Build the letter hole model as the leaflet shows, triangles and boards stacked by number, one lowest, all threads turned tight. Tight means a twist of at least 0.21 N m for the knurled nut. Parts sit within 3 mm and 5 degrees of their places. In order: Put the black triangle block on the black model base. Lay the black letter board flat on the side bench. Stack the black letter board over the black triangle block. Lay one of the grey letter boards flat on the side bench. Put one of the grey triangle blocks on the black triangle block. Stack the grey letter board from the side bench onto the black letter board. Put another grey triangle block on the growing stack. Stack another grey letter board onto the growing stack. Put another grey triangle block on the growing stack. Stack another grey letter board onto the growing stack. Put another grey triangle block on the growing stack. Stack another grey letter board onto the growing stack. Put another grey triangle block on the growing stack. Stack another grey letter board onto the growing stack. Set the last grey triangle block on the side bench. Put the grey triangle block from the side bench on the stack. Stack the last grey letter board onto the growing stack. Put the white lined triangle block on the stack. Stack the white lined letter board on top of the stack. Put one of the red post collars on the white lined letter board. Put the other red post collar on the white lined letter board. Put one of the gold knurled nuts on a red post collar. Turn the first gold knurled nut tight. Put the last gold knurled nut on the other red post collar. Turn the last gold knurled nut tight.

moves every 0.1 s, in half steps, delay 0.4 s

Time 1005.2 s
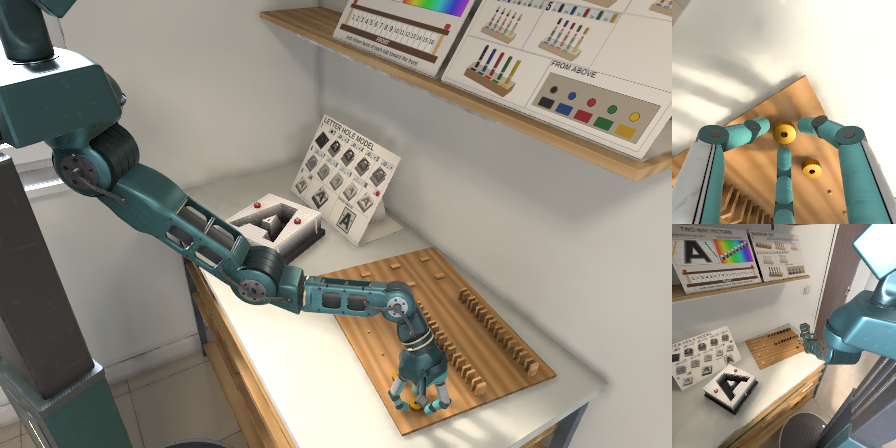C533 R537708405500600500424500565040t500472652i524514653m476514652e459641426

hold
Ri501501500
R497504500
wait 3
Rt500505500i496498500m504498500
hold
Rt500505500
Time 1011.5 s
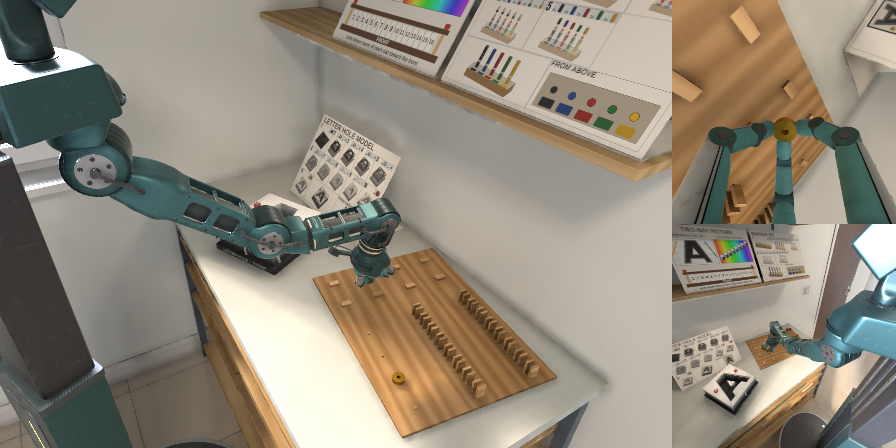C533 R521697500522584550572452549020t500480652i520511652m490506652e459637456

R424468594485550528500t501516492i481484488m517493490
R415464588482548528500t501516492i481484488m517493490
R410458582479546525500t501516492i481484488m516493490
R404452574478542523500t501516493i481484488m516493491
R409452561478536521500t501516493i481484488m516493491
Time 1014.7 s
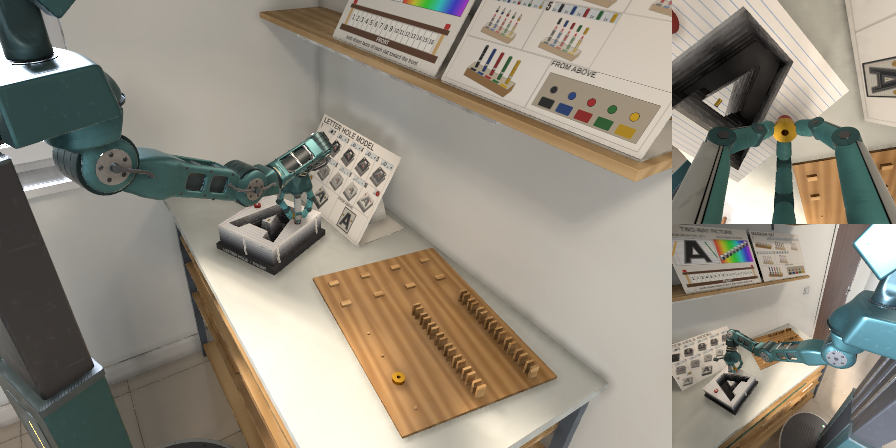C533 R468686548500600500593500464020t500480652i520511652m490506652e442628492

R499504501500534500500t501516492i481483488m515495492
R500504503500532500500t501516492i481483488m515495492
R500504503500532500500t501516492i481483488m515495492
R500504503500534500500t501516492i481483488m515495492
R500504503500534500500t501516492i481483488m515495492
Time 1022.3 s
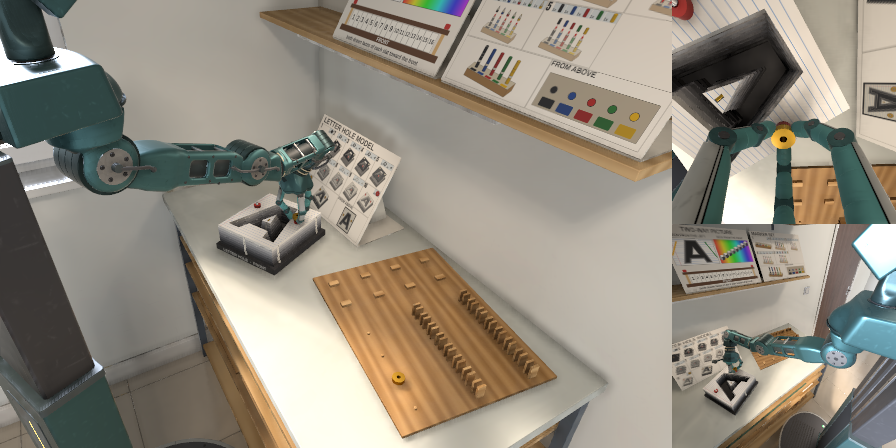C533 R468687550500600500598500481021t500481652i516509652m484509652e445617496

R500498500500564500500i463479468
R500498500500584500500
R500498500500598500500
R500498500500604500500
R499498499500604500500
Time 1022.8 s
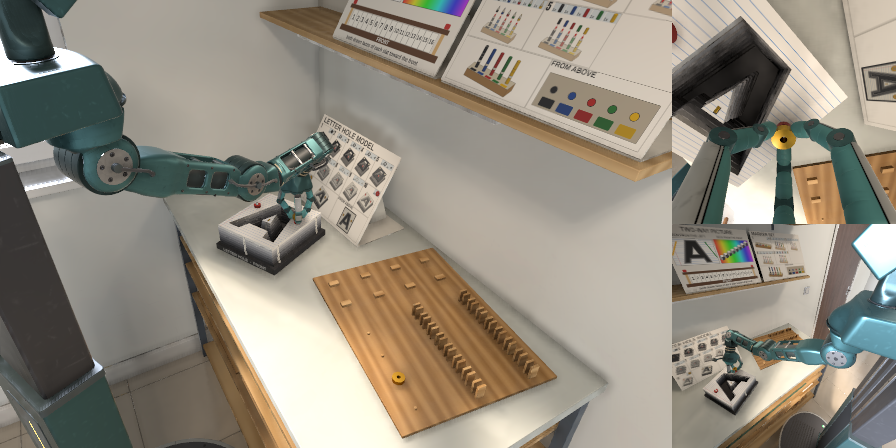C533 R468687550500600500588500452020t500481651i515509652m484509651e441629491

R499498499501604499500
R500498500501600499500
R500498500500590500500
R499496501500566500500
R499498501500534500500
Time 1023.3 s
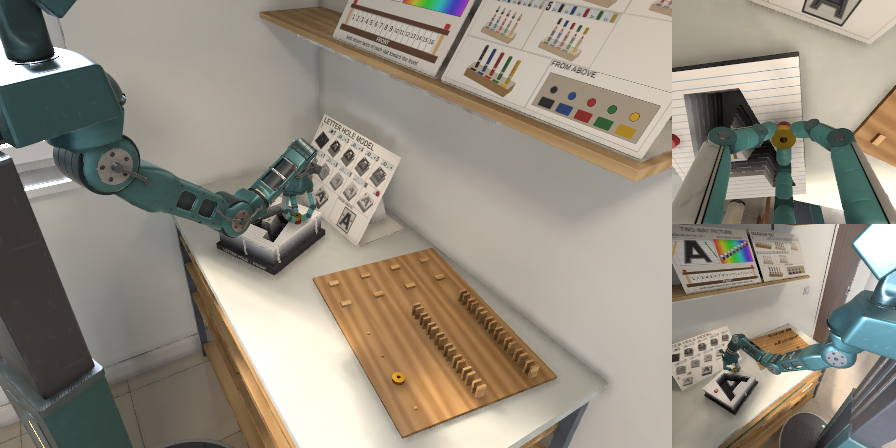C533 R468687550500600500523500403020t500481651i515509652m484509651e434644483

hold
hold
Rt500525486i469482476m531482477
Rt500510495i487492493m513492493
Rt500499500i500500501m500500501
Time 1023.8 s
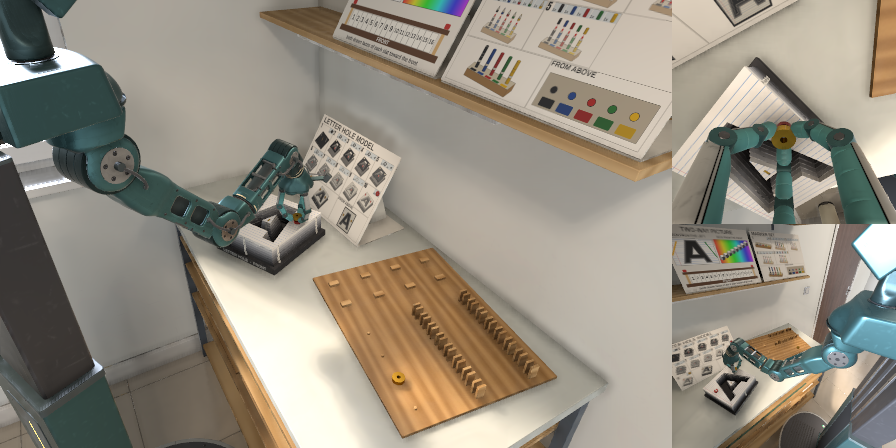C533 R468687550500600500464500407020t500481651i516509652m484509651e426649482

Rt500499500i501500500m499500500
R500498500t500499500i501500500m499501500
Rt500498500i501500499m499501499
Rt500495500i504502499m496502499
Rt500493500i507504499m494504499
Rt500495500m495503500
Rt500498501i503502501m497502501
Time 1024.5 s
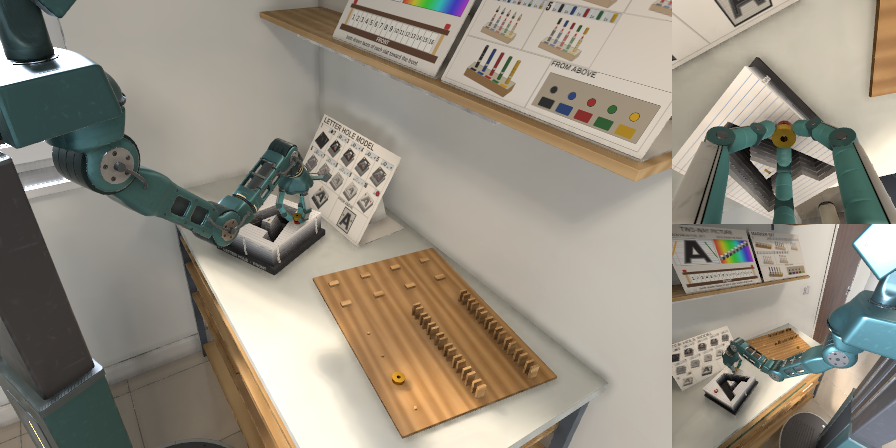C533 R468687550500600500465500406027t500478652i518511653m481511652e427649482

R500500500500496500500
R500502500500474500500
R500502500500444500500
R501500499500422500500t500499500
R501498499500410500500
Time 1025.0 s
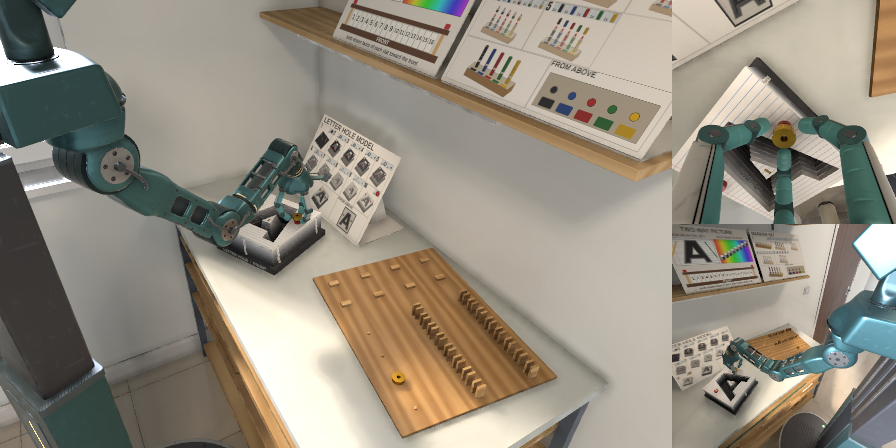C533 R468687550500600500466500406040t500472652i525514653m476514652e427649482

R501498499500406500500
R501500501501404501500
R501500501501402501500
R501500501500404500500
R501500501500414500500
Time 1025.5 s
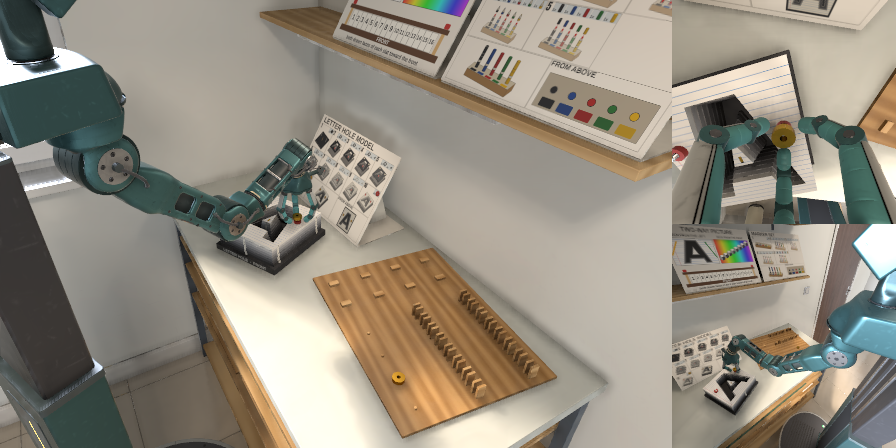C533 R468687550500600500526500403040t500472653i524514653m475514652e432646482

R500498500500426500500
R500498500500454500500
R499500501500482500500
hold
hold
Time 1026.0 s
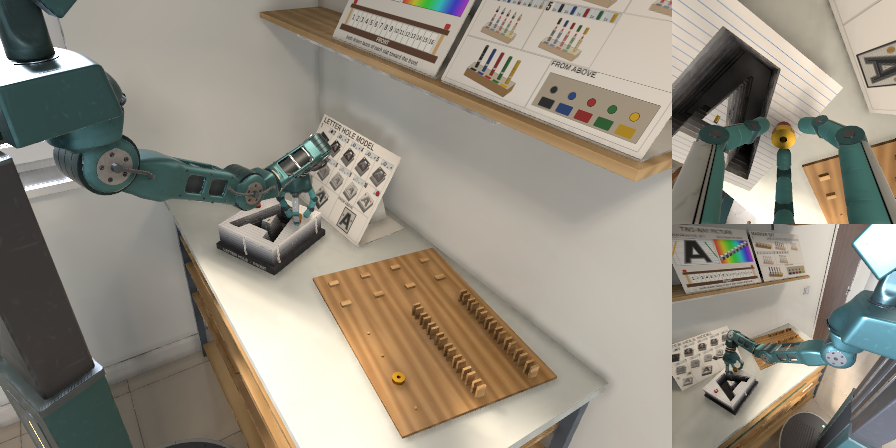C533 R468687550500600500590500456040t500471653i524514653m475514652e441630491

Rt500503500i497499500m502499500
Rt500506500i495497500m504498500
Rm504498500
Rt500506500i495497500m504498500
Rt500505500i495497500m504498500
Rt500505500i495497500m504498500
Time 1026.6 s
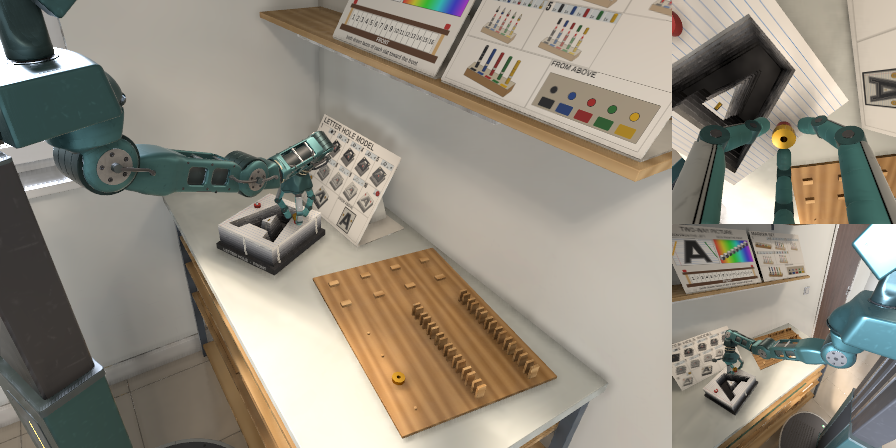C533 R468687550500600500595500469038t500473653i523513653m476514652e443623494

Rt500501500i495497500m504498500
Rt500505498i493496497m505497498
Rt500519490i477487485m521488487
Rt500530482i465480471m534480474
R499500499500504500500t500534477i461477464m538478467
R500498497500528500500t500532480i463479468m536479470
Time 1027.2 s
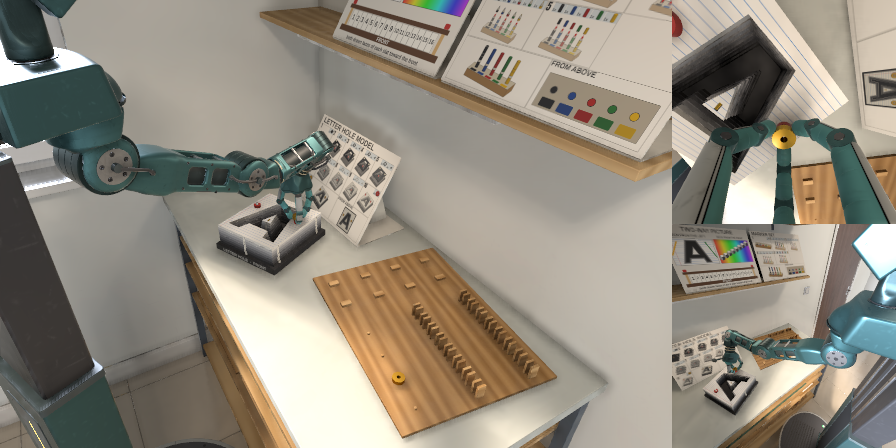C533 R468687550500600500595500469025t500480653i517510654m482511653e443623494

R501498499500556500500t500526485i469482476m530482478
R501498499500578500500t500527484i468481474m531482477
R500498497500590500500i468481475
R500498497500596500500t500525486i469482477m530483479
R499498499500598500500t500528483i466480472m533481475
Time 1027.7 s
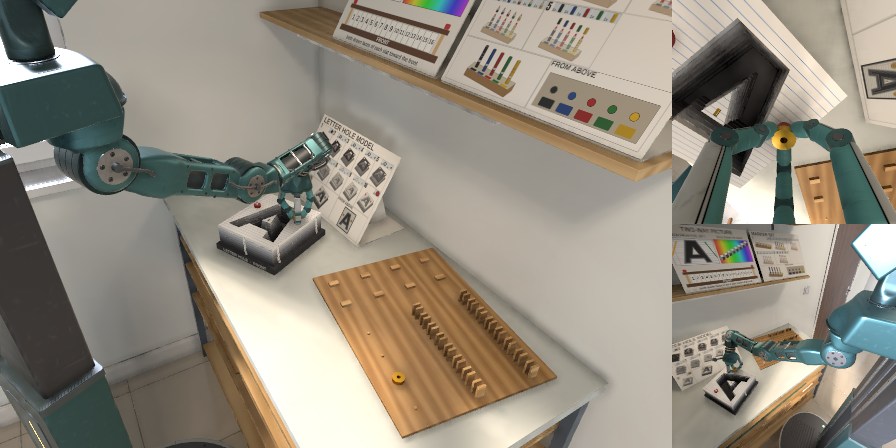C533 R468687550500600500590500456020t500482652i515509652m483510651e442626493

R499498499501596499500t500531480i463478468m536479471
R499498499501594499500t500532479i462478466m537478469
R499498499500588500500
R497496500500576500500
R499496501501548499500
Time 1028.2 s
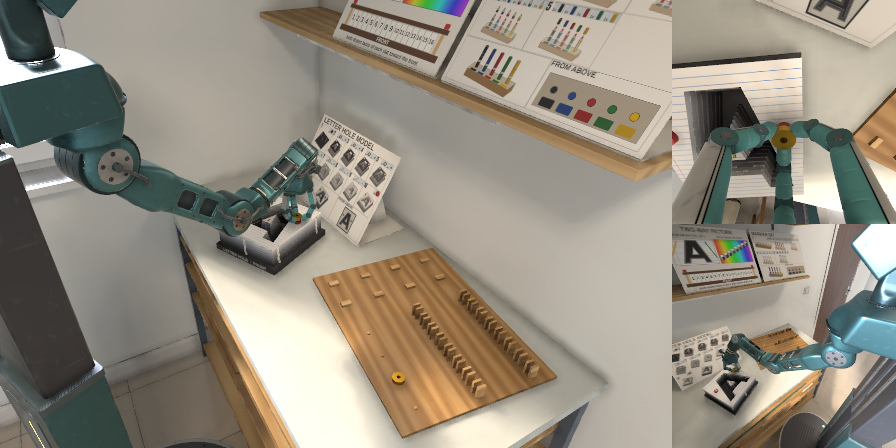C533 R468687550500600500518500402020t500482652i515509652m483510651e432645483

hold
hold
Rt500528483i466480472m533481475
Rt500520490i474485483m524486485
Rt500508497i489494495m510494496
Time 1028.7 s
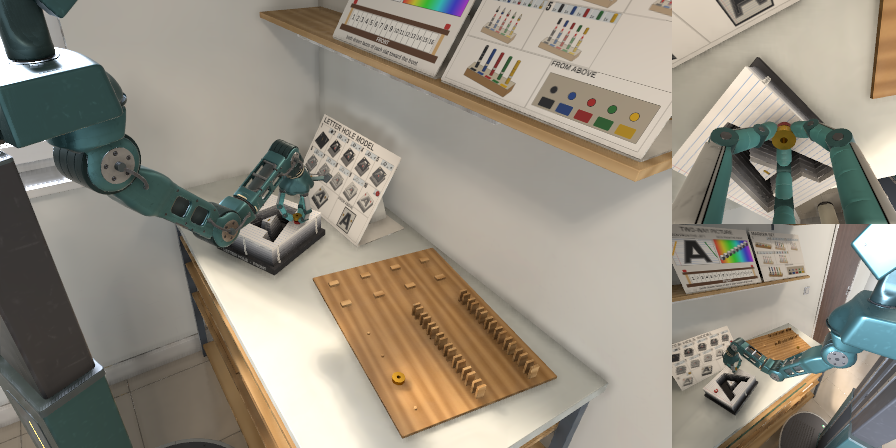C533 R468687550500600501465501406020t500482652i515509652m483510651e427649481

Rt500499500i499500500m501500500
Ri501500500m499500500
Rt500499499i501500499m499501499
R500500500t500499499i501500499m499501499
Rt500495500i504502499m496502500
Rt500493500i507504499m494504500
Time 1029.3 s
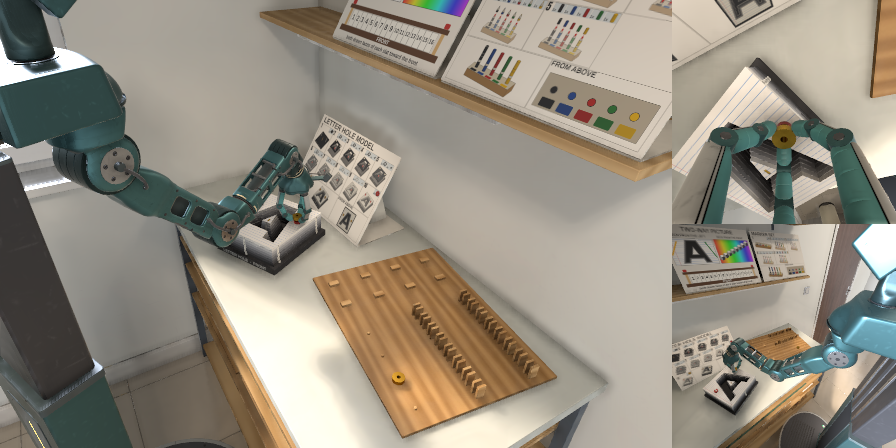C533 R468687550500600501465501406025t500480652i518510653m481511653e426649481

hold
Rt500497500i503502500m498501500
R499500499500498500500m499500500
R499500499497472500500
R500500500497442500500
R503500500500420500500
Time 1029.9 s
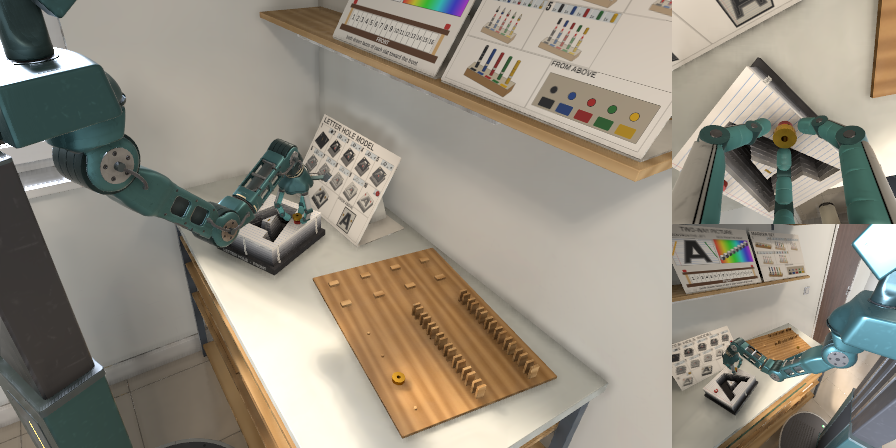C533 R468687550500600501465501406039t500473652i525514652m476514652e426649481

R501502499501408501500
R501500499501404501500
R501498501500400500500
R501498501500400500500
R501500501500402500500
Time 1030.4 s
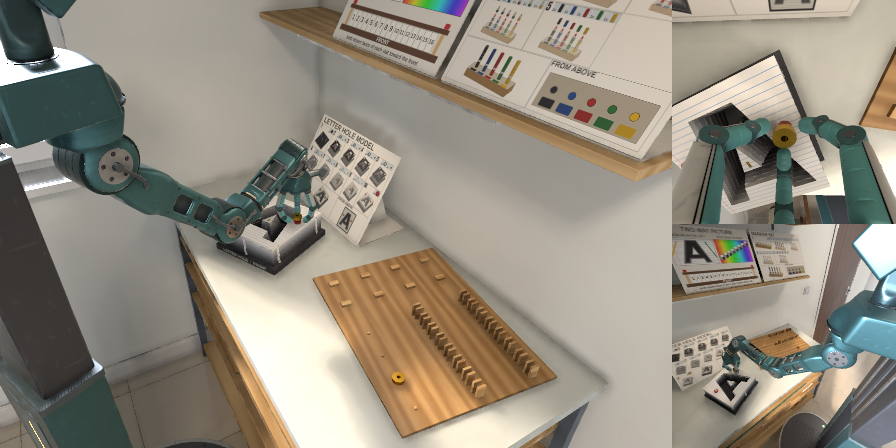C533 R468687550500600500510500400040t500473652i525514652m476514652e430647482

R501500501500412500500
R500498500500424500500
R499498499501452501500
hold
R500502500
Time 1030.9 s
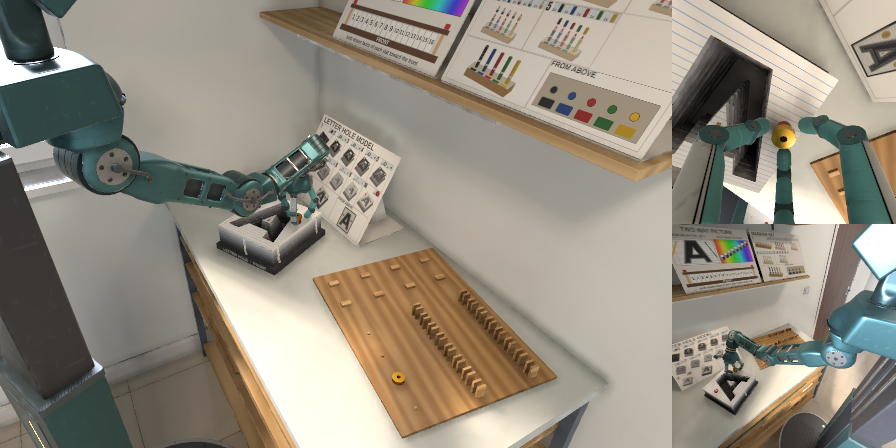C533 R468687550500600500588500453040t500473652i525514652m476514652e442629491

hold
hold
Rt500501500i498499500m501500500
Rt500504500i496498500m503498500
hold
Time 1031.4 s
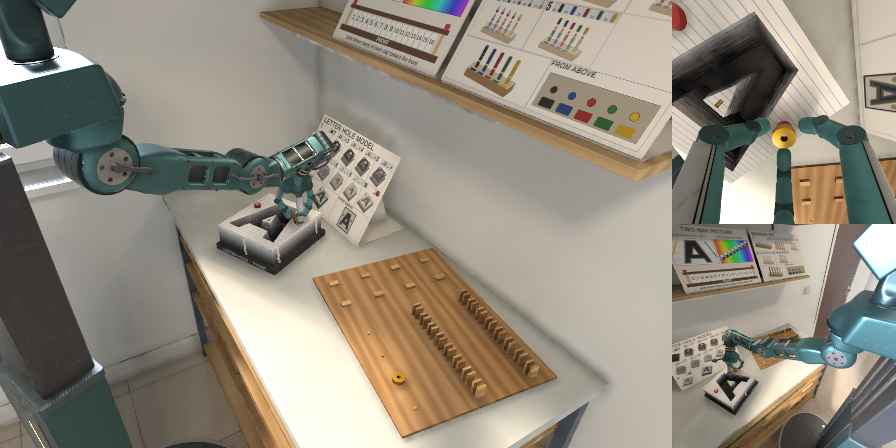C533 R468687550499600500596501473040t500473652i525514652m476514652e444622495

Rt500504500i496498500m503498500
Rt500504500i496498500m503498500
Ri496498500m503498500
Rt500504500i496498500m503498500
Rt500499500i496498500m503498500
Ri499500500m503498500
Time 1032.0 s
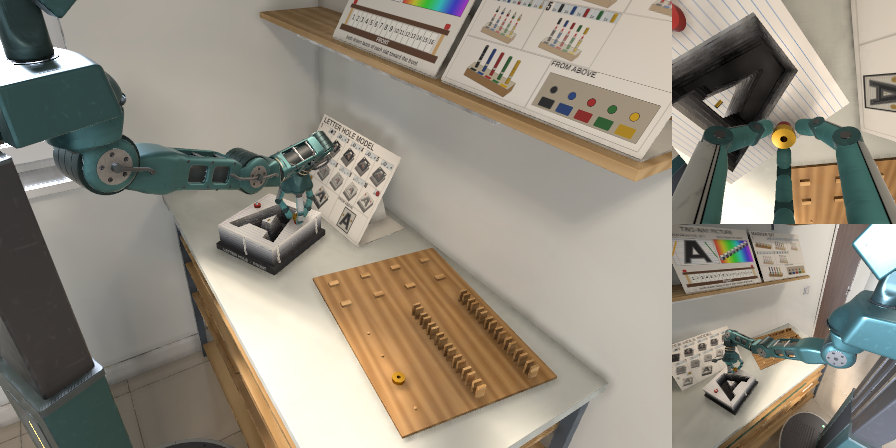C533 R468687550499600500596501473030t500478652i520511652m479512652e444622495

Rt500505498i493496497m506497498
Rt500519492i477487486m521488487
Rt500525487i470483478m529483479
R500498500499502499500m528484480
R500498500499526499500
R500498500500558500500i472484480
R501498499500580500500
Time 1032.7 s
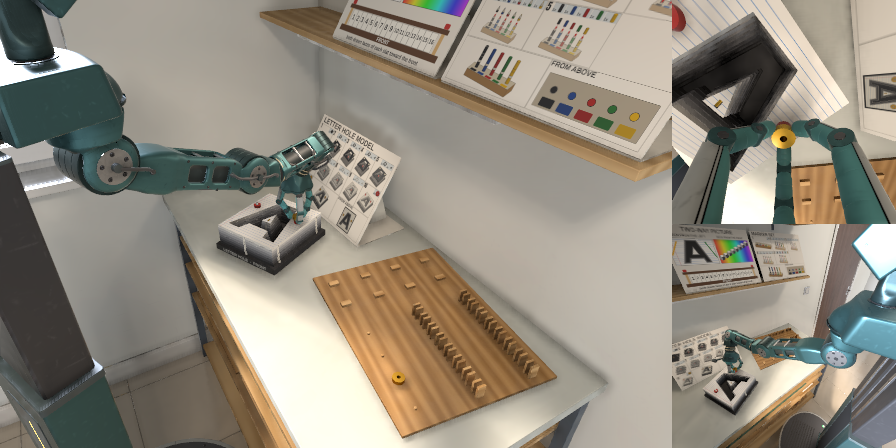C533 R468687550499600500596501473022t500480652i516509652m483510652e444622495

R500498500500592500500
R499498499501598499500
R499498499501600499500t500525485i468482476m531483477
R499498499500600500500t500528483i465480472m534481473
R499498499500598500500t500531480i462479467m537479469
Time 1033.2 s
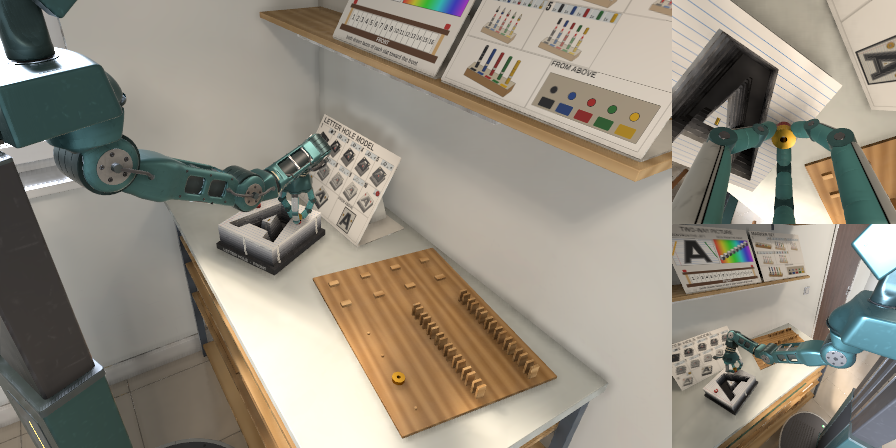C533 R468687550500600499575500434021t500481651i516509652m483510651e438636487

R500498500500590500500
R499498501501578499500i463479468
R499496501501548499500t500529482i464480470m535480471
Rt500524487i469483478m529484479
Rt500526484i467482474m532482475
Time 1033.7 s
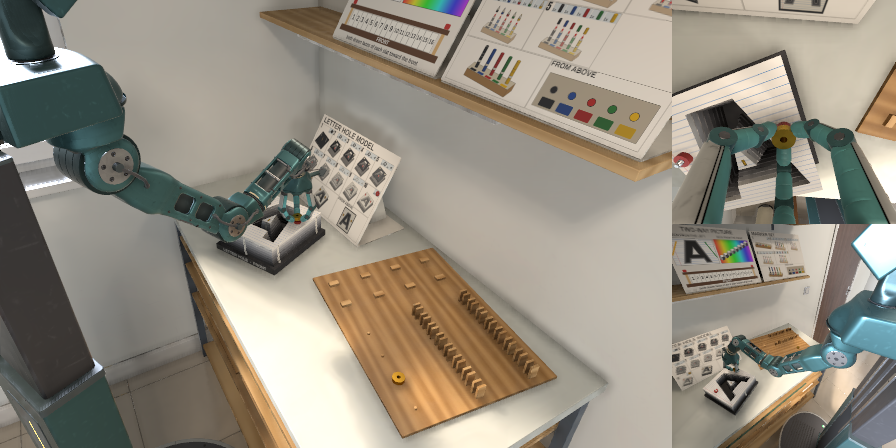C533 R468687550500600500502500400020t500482651i515509651m484509651e430647482

R500496500500500500500t500523487i470484478m529484479
Rt500526484i466482474m532482475
Rt500520490i474486483m525486484
Rt500508497i489494495m510494495
Rt500499500i500500501m500500501
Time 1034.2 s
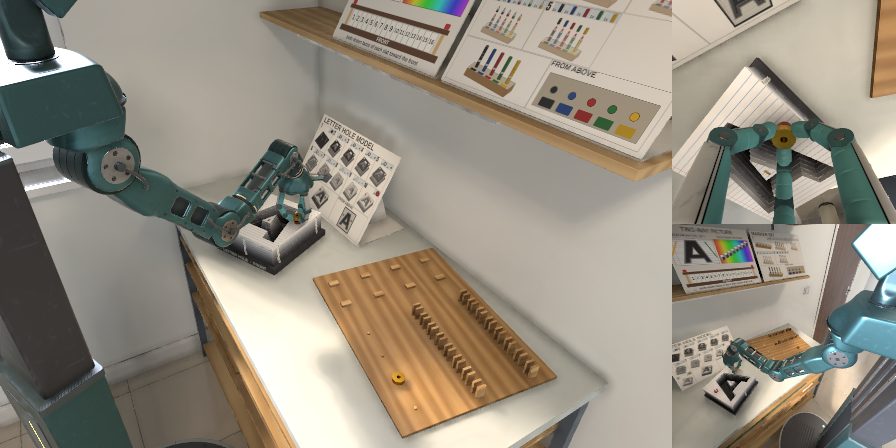C533 R468687550500600500465500406021t500482651i516509652m484509651e426649481

Ri501500500m499500500
Rt500499499i501501499m499501499
Rt500498500i501501499m499501499
Rt500495500i505503499m496502499
Rt500494500i507504499m495503500
Rt500495500i505503500
Rt500497501
